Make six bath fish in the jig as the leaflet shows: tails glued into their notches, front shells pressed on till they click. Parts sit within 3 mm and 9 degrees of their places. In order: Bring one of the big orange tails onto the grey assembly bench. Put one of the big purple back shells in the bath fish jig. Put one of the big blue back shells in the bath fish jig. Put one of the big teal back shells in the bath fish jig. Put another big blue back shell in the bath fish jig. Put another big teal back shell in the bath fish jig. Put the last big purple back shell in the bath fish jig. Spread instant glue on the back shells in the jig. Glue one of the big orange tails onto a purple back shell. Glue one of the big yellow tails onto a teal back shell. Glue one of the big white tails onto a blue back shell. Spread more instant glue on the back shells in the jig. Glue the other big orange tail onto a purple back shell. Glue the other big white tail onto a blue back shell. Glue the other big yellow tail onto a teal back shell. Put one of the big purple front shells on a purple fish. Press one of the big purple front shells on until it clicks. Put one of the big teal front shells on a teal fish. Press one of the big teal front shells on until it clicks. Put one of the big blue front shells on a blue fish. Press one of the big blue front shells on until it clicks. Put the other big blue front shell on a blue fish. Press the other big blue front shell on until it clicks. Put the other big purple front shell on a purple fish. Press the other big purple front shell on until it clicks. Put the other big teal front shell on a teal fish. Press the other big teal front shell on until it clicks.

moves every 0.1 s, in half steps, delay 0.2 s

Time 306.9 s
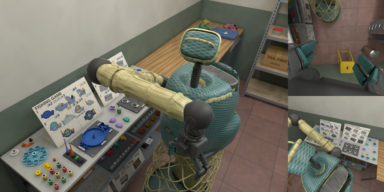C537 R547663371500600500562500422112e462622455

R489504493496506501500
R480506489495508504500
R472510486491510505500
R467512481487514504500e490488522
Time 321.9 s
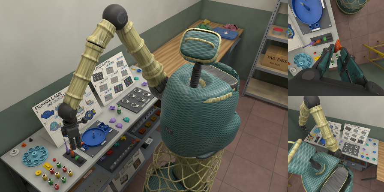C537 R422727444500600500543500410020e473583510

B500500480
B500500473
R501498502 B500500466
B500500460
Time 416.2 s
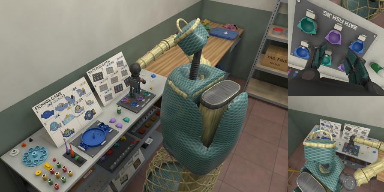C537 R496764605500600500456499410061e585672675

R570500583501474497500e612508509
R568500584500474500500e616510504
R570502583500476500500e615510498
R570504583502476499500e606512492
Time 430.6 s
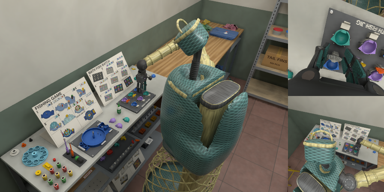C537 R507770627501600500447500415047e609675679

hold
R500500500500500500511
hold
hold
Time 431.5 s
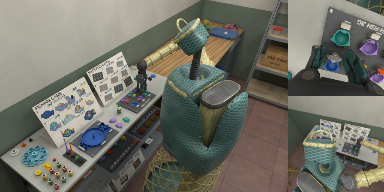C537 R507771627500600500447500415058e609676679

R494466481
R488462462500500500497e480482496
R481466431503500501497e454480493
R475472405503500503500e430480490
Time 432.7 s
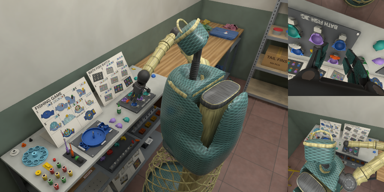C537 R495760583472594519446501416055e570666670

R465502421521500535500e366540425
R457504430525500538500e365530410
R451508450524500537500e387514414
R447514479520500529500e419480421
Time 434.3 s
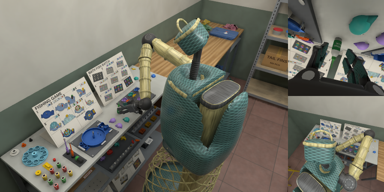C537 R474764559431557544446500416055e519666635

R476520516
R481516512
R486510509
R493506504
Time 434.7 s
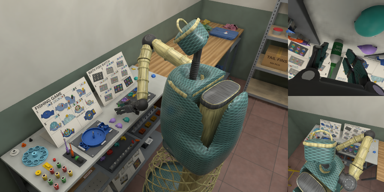C537 R468769563431558545446500416055e519668636

hold
hold
R500500500500500500460
R498500501500500500460
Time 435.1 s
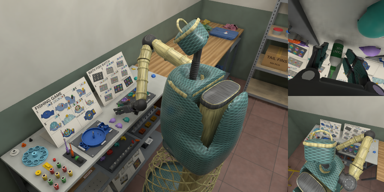C537 R466771565431558544446500416055e520669637

R500498500500500500460
R500498500500500500471
hold
hold
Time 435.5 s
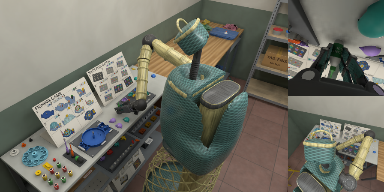C537 R466771565431558544446500416029e520669637

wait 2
R499488498
R501476497
R508462498496500493500
R518454497490502487500
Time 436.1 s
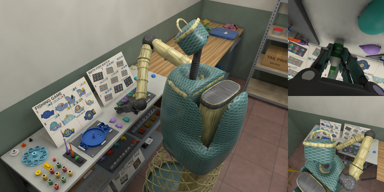C537 R466769565431558544446500416029e520668637

R527456494481506472500
R535466491473508460500e557476541
R538476488468514458500e553494542
R539484490467522460500e543504537
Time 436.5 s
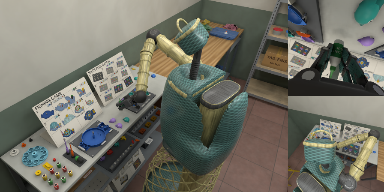C537 R471760563443572540443500418029e527660641

R539490490467528460500e537516537
R541496489465532463500e535530537
R539498490465538467500e533544538
R537500491463540470500
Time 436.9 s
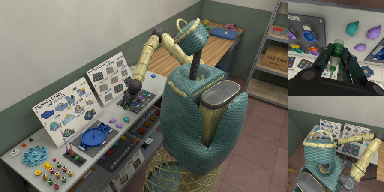C537 R480757561473593526429500429029e537661650

R534502494461542475500
R532502496459544477500e560560551
R529500499456544480500e571572553
R527500500455542485500e582574554
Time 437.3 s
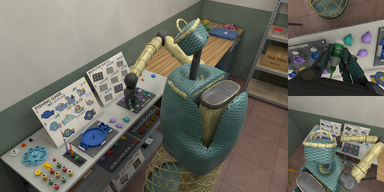C537 R488757559498600502411499454029e545670659

R524502503454538487500e594578554
R523502506453536490500e601584548
R521500512450532493500e612590543
R518500517446526496500e620594536
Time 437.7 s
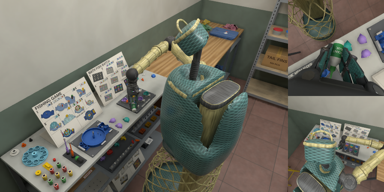C537 R493757560505595468401500483029e563685670

R513502523445520498500e618606524
R511502528446514500500e613604513
R508506531446508500500e601606502
R505506536444504501500e587606492
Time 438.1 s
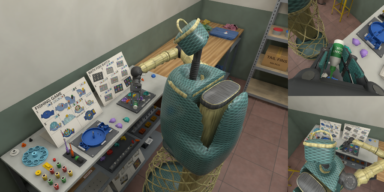C537 R497756564499575434400500501029e588705678

R500508542444502501500e577604484
R501510544446502502500e564598478
R499514538454502502500e547584477
R499516532463502501500
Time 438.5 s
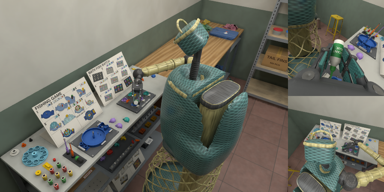C537 R498756572496542409400500504029e607727677

R499512523475500501500
R500508515485500500500
R499506504494500500500
hold
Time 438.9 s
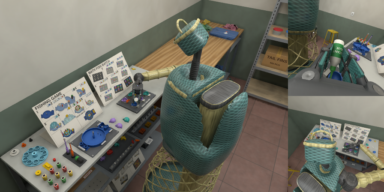C537 R498759579495520402400500505029e615741672

hold
R500500500
R499500496
R499500477
R497500457e486512494
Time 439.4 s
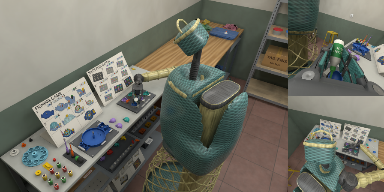C537 R498759580495518402400500505029e615743672

R496502459
R498506473
R500512487
R501514496
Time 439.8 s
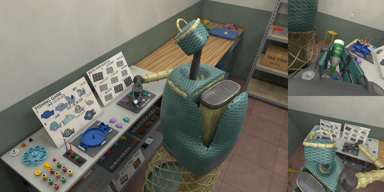C537 R497760573495517402400500505029e613744671

R499512498
R500508500
R500504500
hold
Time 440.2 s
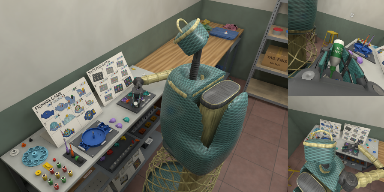C537 R497762571495517402400500505029e612745671

hold
R500490500
R501480502
R508478519e514492504
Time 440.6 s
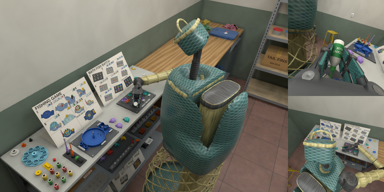C537 R497763571495518402400500505029e612745671

R517482541e531490505
R528490563e545484505
R533494573e552480505
R536500575e551482503
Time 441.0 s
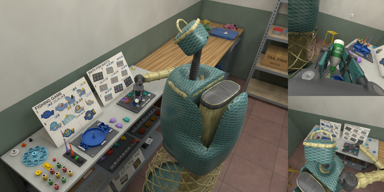C537 R500759577495518402400500505029e616743672

R533504572e544486501
R526506557
R516504539
R508502519
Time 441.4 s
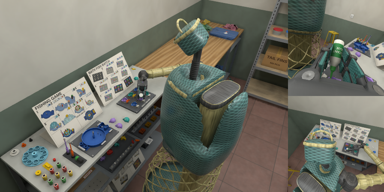C537 R507759592495518402400500505029e628739672

hold
R499500498
hold
R499500496
R497500476
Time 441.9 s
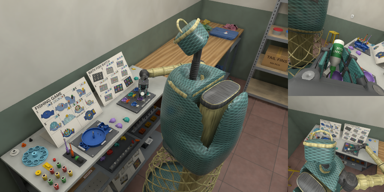C537 R509759597495518402400500505029e631738672

R493500458
R494502460e489514497
R498506473
R500512487498500501500
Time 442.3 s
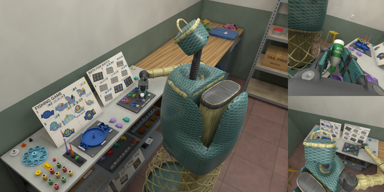C537 R508759593495517402400500505029e629738673

R499516498
R500514500
R499508498
R499504498
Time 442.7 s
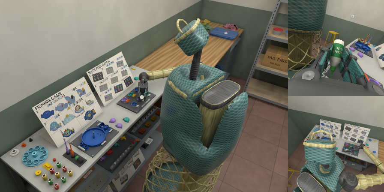C537 R508762589495517402400500505029e628741672

hold
hold
R500490500
R501480504
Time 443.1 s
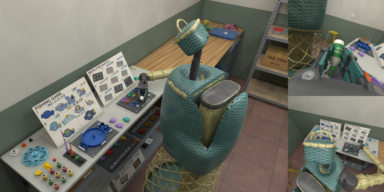C537 R508763589495517402400500505029e628741672

R508478519
R518482538e525488501
R527488559e537486499
R532496570e540480500
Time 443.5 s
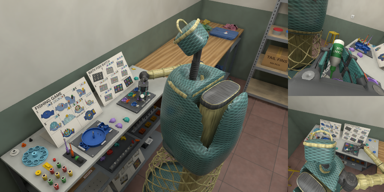C537 R509760591495517402400500505029e629739672

R533500573e539484498
R532504568e533486498
R525506553e523488499
R516504537e515492500
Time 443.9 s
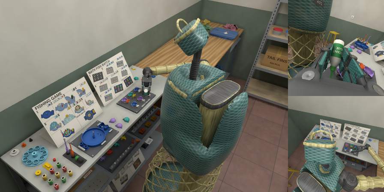C537 R516759608495517402400500505029e638735672

R507502517e504500499
hold
R499500498
hold
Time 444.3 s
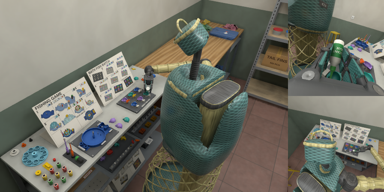C537 R520760614495517402400500505029e642733672

R501500496
R502500479
R501500462
R501502462
R501506475
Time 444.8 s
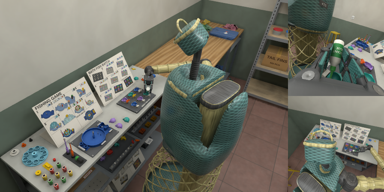C537 R520760614495517402400500505029e642734672

R500512487
R501514496
R500512500
R500508500
